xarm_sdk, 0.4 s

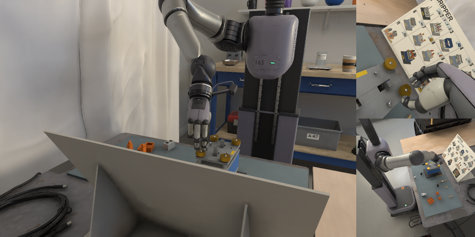R 539 -77 887, -1 -1 -100, 96 27 -1, 28, tips 13 19 104, 20 60 105, 5 60 105, -8 34 55. Base. Camera 1098 141 1146, -85 -43 -31, -45 89 0
arm.set_servo_cartesian([538.8, -77.1, 886.8, -179.2, 0.3, 105.5])
arm.set_gripper_position(292)
arm.move_thumb(12.6, 19.3, 104.2)
arm.move_index(19.9, 59.5, 104.8)
arm.move_middle(5.2, 59.7, 105.3)
arm.move_ring(-8.4, 34.2, 55.5)
base.move(0.0, 0.0, 0.0)

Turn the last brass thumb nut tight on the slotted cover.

arm.set_servo_cartesian([541.9, -77.3, 883.3, -179.9, 0.3, 131.3])
arm.set_gripper_position(291)
arm.move_thumb(12.7, 19.1, 104.2)
arm.move_index(19.9, 59.6, 104.8)
arm.move_middle(5.2, 60.0, 105.3)
arm.move_ring(-8.4, 34.2, 55.6)
base.move(0.0, -0.1, 0.0)
